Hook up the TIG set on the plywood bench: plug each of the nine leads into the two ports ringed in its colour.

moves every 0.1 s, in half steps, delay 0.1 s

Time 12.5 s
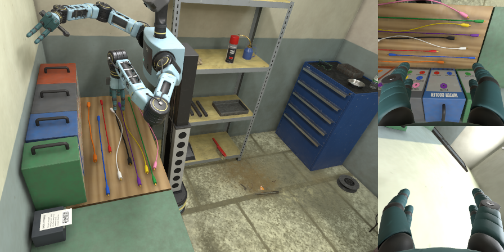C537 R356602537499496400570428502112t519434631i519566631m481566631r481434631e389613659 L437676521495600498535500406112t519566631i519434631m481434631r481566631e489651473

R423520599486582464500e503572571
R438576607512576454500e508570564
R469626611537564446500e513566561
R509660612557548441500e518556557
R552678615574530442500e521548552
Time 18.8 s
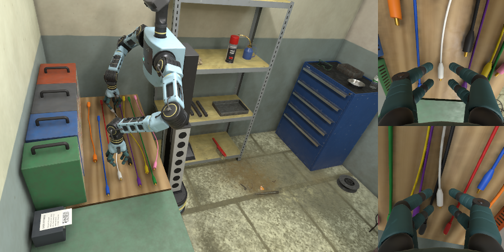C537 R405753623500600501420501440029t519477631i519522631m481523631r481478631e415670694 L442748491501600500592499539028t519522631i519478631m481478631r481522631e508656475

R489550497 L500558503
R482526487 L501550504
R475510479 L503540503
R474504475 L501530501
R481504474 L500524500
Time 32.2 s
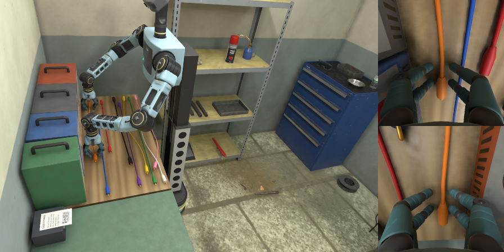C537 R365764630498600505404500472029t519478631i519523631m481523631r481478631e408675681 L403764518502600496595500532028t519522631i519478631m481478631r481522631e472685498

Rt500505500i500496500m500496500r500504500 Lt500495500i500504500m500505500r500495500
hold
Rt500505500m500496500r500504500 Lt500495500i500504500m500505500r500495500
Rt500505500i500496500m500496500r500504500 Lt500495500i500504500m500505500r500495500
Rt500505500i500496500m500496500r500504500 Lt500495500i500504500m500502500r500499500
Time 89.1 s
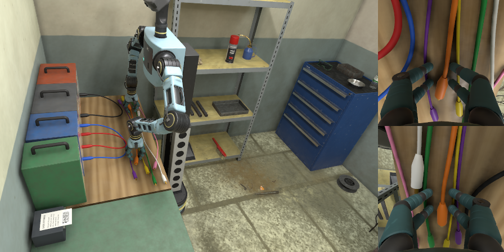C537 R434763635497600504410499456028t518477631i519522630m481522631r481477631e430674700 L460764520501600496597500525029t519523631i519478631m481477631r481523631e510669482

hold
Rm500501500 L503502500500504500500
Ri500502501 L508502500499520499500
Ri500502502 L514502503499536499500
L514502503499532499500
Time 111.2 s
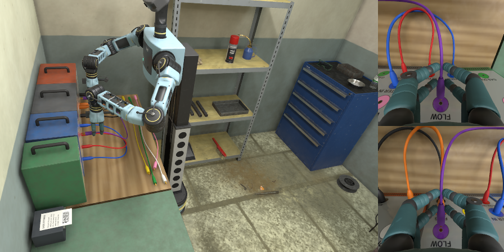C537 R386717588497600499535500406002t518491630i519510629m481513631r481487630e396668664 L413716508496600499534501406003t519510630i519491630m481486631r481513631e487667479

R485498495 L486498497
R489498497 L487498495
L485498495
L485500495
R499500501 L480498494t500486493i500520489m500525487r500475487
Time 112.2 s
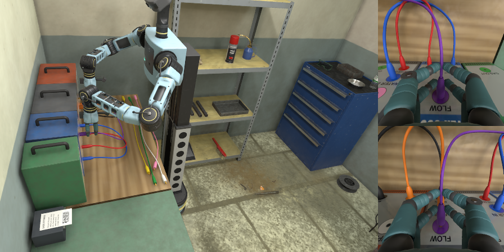C537 R383716587497600499535500406002t518491630i519510629m481513631r481487630e395668663 L408716506496600499534500406003t519510630i519492630m481487631r481513631e481668481

R480502494 L492500497m500542469
R476500492 L497500500
R469502490 L497500500
R471500492
R473498492
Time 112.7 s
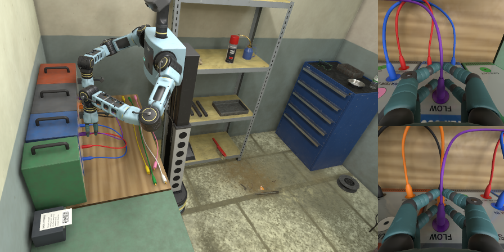C537 R380717586497600499535500406002t518491630i519510629m481513631r481487630e395667661 L408716506495600499534500406002t519510630i519492630m481487631r481513631e481668481

R482500495499500501500 L496500501
R490500498 L497500500
R496500501 L499500501
R501500501 L501500501
R506500503 L503500503t500478488i500531479m500536477r500463476
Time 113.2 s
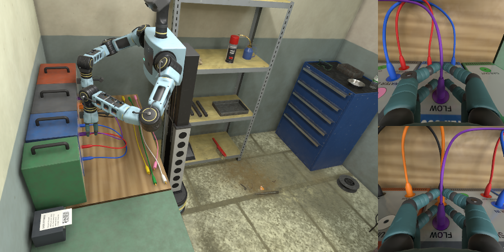C537 R380716586497600499535500406002t518491630i519510629m481513631r481487630e394667661 L408716506495600499534500406002t519510630i519492630m481487631r481513631e481668481

Lt500483492i500524486m500529484r500471484
L504498502t500488495i500517491m500522489r500477489
L504498502t500486493i500520489m500525487r500475487
Lt500488495i500518491m500523489r500477489
hold
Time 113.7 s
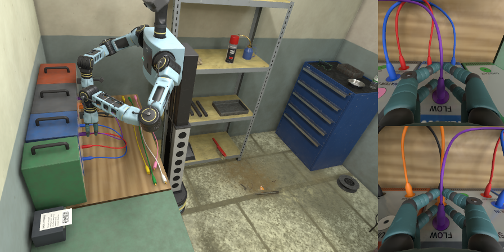C537 R380716586497600499535500406002t518491630i519510629m481513631r481487630e395667662 L408716506495600499534500406003t519510630i519491630m481487631r481513632e482668480

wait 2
R500500500 L500498500
R497500500m500460471 L497498500t500487493i500519489m500525487r500475487
Rt500517490i500473483m500469481r500531481 Lt500492496i500512494m500517492r500482492
Rt500500498i500494496m500491495r500510495 Lt500504499i500498499m500503497r500497497
R500500500t500488501i500511501m500507500r500493500 L500500500t500511501i500487501m500492499r500508499
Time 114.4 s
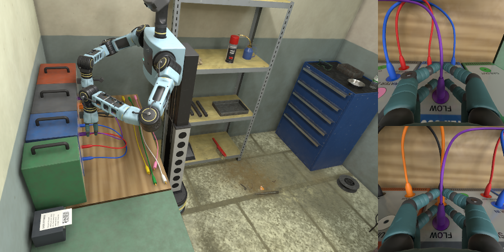C537 R380716586497600499535500406002t518491630i519510629m481513631r481487630e395667662 L408716506495600499534500406003t519511630i519491630m481486631r481514632e482668481

R501498501t500486502i500514502m500510501r500490501 L503498503t500513502i500485502m500491500r500509500
R503488503t500487502i500515502m500510501r500490501 L503490503t500509501m500491500r500509500
R505474506t500495501i500508502m500506501r500494501 L506478503i500494500m500495500r500505500
R514452515500506500500i500502500m500502500r500498500 L513456502500496500500i500498500m500498500r500501500
R524442532500512500500 L527442500500492500500
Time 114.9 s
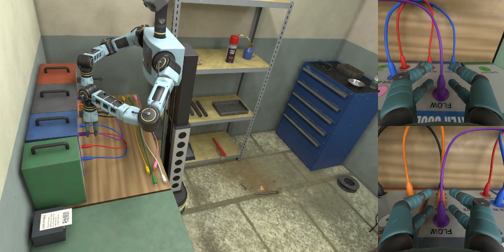C537 R380714586497600499535500406030t518477631i519523631m481523631r481477631e394667662 L408714506495600499534500406030t519523631i519477631m481477631r481523631e482668480

R540464564500528500500i500499500r500501500 L557458494500478500500m500501500
R555498591499540499500 L587488485501462499500t500499500
R564530607500552497500 L610516480501448499500
R565546608500556497500 L615530477501442499500
R564562604500560497500 L615540477500436497500
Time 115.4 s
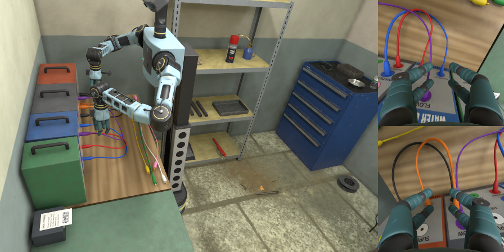C537 R390711602497600498509499400029t518477631i519523631m481523631r481477631e399666676 L424709503495600498556501417029t519522631i519477631m481477631r481523631e494661476

R561572601501560499500 L610546477502434496500
R559576598501562499500 L607548477503432497500
R557576597500562497500 L605548478503430497500
R559576596500562497500 L608548478503430497500
R562576596500562497500 L608548478501430499500
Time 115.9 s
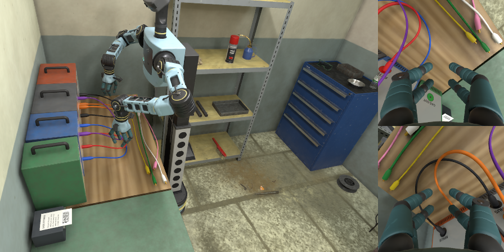C537 R403727624497600500462499408029t518477631i519522631m481523631r481478631e413662698 L448720498498600498590501457029t519522631i519477631m481478631r481522631e514638473

R562574596500560497500 L608550478501430499500e519412515
R564568599499560499500 L607550477501432499500e515436516
R566558603500558500500 L607550477501436499500e514452515
R567548604500556500500 L607550477501442499500
R564534599500550497500 L596546479501452499500
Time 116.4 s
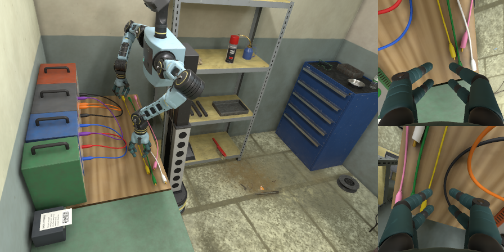C537 R417743646498600501424499435029t518477631i519522631m481523631r481478631e424649710 L472732492499600498600501508029t519522631i519477631m481478631r481522631e518619476

R558522588500542497500 L581538485501462499500
R544510565501530499500 L560528488501472499500
R530504544500520500500 L540518493500482500500
R515502522 L520510495
hold
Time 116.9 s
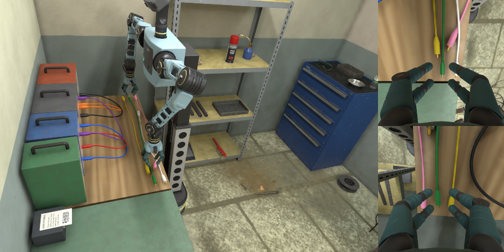C537 R427747662499600501410499457029t518477631i519522631m481523631r481478631e428636713 L487739489500600499595501532029t519522631i519477631m481478631r481522631e520616477

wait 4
R499500501
hold
hold
R500500500
hold
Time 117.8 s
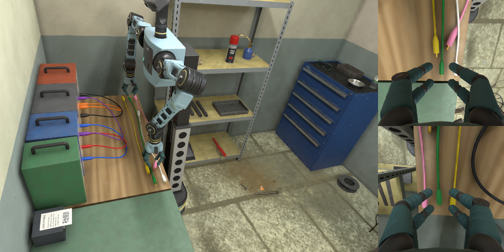C537 R427747663499600501409499458029t518477631i519522631m481523631r481478631e428635713 L487739489500600499595501533029t519522631i519477631m481478631r481522631e520616477

hold
R501502501 L501506499t500497499i500505499m500504499r500495499
R503506500 L504512496t500488496i500519493m500519493r500481493
R504514502 L507526490t500495499i500508498m500508498r500492498
R504520502500498500500 L508540485t500487496i500520492m500520492r500480492
R504528502 L511558479t500505503i500492504m500492504r500508504
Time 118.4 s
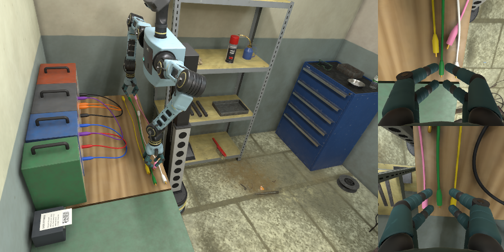C537 R428749663499600501409499458029t518477631i519522631m481523631r481478631e428636713 L488742488500600499595500533010t519514629i519489628m481489627r481511628e520618477

R506534500501498499500 L514570474i500490504
R507540502501498499500 L512576475500500497500r500512504
R507542502500496500500 L511574479
R506540503 L506564489
R503534503500498500500 L506550497
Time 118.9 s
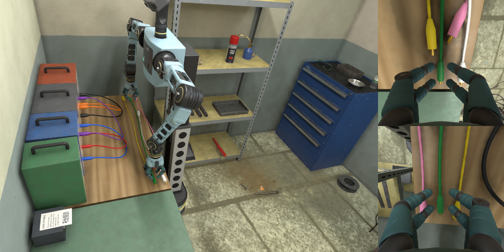C537 R429757663499600501410500456029t518477631i519522631m481523631r481478631e428643712 L490758483501600500595499533022t519519631i519481631m481482631r481519631e519632474

R501528501 L511532509m500499500r500501500
R500522500 L515516519
R501518501 L509506527
R501516501 L500502530
R501512501 L493502528t500501500
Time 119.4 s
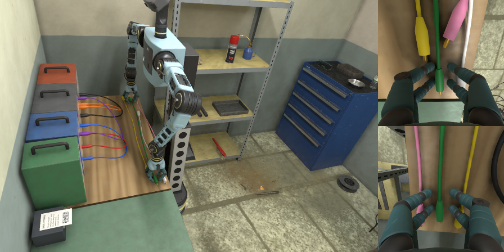C537 R429763663500600501411500455029t518477631i519522631m481523631r481478631e428649711 L492764486501600499595499533022t519519631i519481631m481480631r481520631e518638474

R500510500 L492502524
hold
Lt500501500
hold
Rt500501500
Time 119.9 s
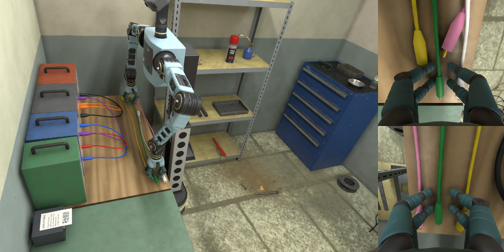C537 R429764663500600501411500455029t518477631i519522631m481523631r481478631e428650711 L491764489501600499595499533022t519519631i519481631m481481631r481520631e518640474

Lt500501500i500499501
L498502504500498500500
L496502504501494501500
L493502504500490503500i500498501
hold
Rt501501500 Li500497501m500499500
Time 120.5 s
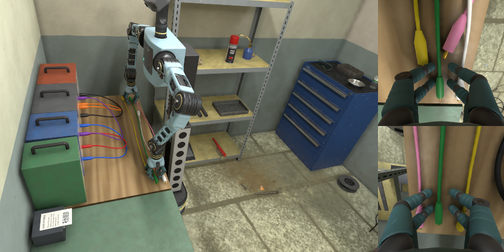C537 R429764663500600501411500455029t518477631i519523631m481523631r481478631e428650711 L490764489500600499593500536022t519520631i519482631m481481631r481520631e518640474

L496502501500498500500i500497501
Rt500505500i500495500m500495500r500505500 Lt500496500i500504500m500505500r500495500
hold
Rt500505500i500495500m500495500r500505500 Lt500495500i500505500
Rt500505500i500495500m500495500r500505500 Lt500495500i500505500m500505500r500495500
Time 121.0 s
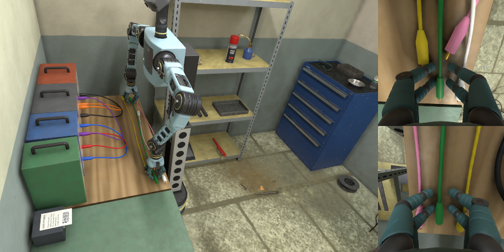C537 R429764663500600501411500455024t519480631i519521631m481520631r481481631e428650711 L490764489500600499593500537019t518518631i519483631m481483631r481517631e518640474

Rt500505500i500495500m500495500r500505500 Li500505500m500505500r500495500
Rt500505500i500495500m500495500r500506500 Lt500495500i500504500m500501500r500501500
Rt500505500i500494500m500495500r500506500 Lt500499500i500501500m500502499r500498499
Rt500505500i500494500m500500499r500501500 Lt500489495i500517492m500520491r500481491
Rt500501500i500498500m500497499r500503499 Lt500480489i500531481m500534480r500466481
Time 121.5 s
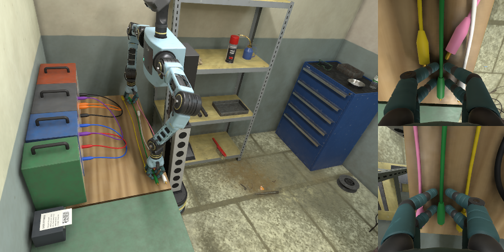C537 R429764663500600501411500455012t519487631i519515631m481515632r481485632e428650711 L490764489500600499593501537007t518512631i519489631m481485631r481515631e518640474

Rt500510495i500484492m500481492r500519491 Lt500474483i500538470m500542469r500458470
Rt500520489i500470482m500466482r500534481 Lm500541470
Rt500521488i500469480m500465479r500536478
R500500500t500524486i500466476m500462475r500539474 Lt500474484
R500494500t500526484i500463472m500460471r500541470 L500492503
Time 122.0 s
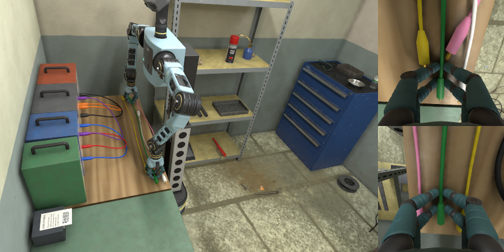C537 R429764663500600501411500455004t519490630i519510630m481513631r481487631e428650711 L490764489500600499593501537004t518511630i519491630m481487631r481512630e518640474

R501482499t500527483i500462471m500459470r500542469 L500482503
R503464497t500522487i500468478m500465477r500536477 L498464504t500476486i500535474m500539473r500462474
R503452494t500517492i500475486m500472485r500529485 L498452507t500481490i500529482m500532481r500469482
R503456494t500512494i500481490m500478489r500523489 L498454507t500487494i500521489m500524488r500477489
R504466496t500514493i500479489m500476488r500525487 L500464506t500488495i500519490m500522490r500479490
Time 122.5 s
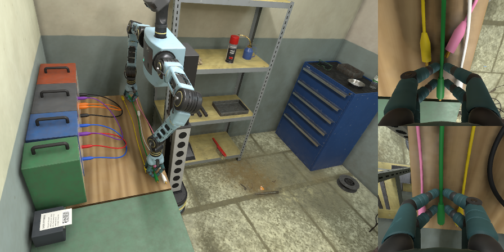C537 R429759663500600501410500455004t519490630i519510630m481513631r481487631e428646712 L489759490500600499593500538004t518511630i519491630m481487631r481512630e519635474

Rt500513494i500480490m500477489r500524488 L500480503
R501492499i500481490m500478489r500523489
hold
hold
hold
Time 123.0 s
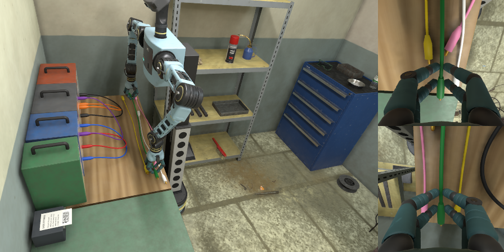C537 R429754662500600501411500455004t519490630i519511630m481513631r481487631e428643712 L489754491500600499593500537004t518511630i519491630m481487631r481513631e519631474

R496496490500494500500 L500494500500502500500
R488492476500488500500 L497488500500504500500
R478482450500474500500 L492474497500510500500
R469474422500462500500 L486462497500516500500
R461460400500450500500 L480446494500524500500
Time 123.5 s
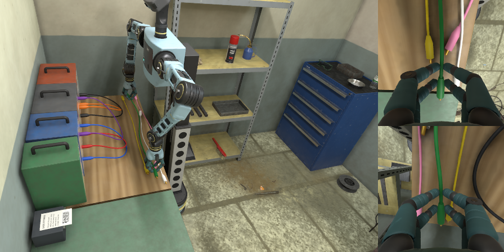C537 R427752656499600501416500446004t519490630i519511630m481513631r481487631e427645712 L488751490500600499594500534004t518511630i519491630m481487631r481513631e519629475

R457448387500444500500t500515492i500477487m500473486r500528485e470566468 L476434492500528500500
R459438382499444501500t500518490i500473484m500469482r500531482 L469424488500536500500t500487494i500521489m500524488r500476488
R463430384499446501500t500521488i500470480m500466479r500535478 L464422485500542500500t500484492i500525486m500528485r500472485
R467424386500448500500t500523486i500466477m500463475r500538474 L457430483500548500500t500481490i500529482m500532481r500468481
R470416389500450500500t500526484i500463473m500460471r500541470 L451442480499552501500t500479488i500532478m500535477r500465477
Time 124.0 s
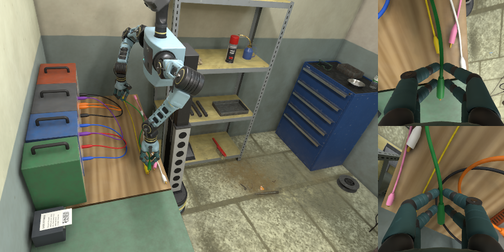C537 R417740631499600501445500417004t519490630i519510630m481513631r481487631e421659704 L481736487500600499600500508004t518511630i519491630m481487631r481513631e518616477

R474414390500450500500t500527483i500462471m500458469r500542468 L447458478499554501500t500476486i500535475m500538474r500462474
R478412392499450501500 L446470477499556501500t500474484i500538471m500541470r500459470e492498500
R480414390499450501500 L444482478500556500500
R479416389500450503500 L444490478501554501500
R477428382501448501500m500459469e427496369 L444498478501554501500
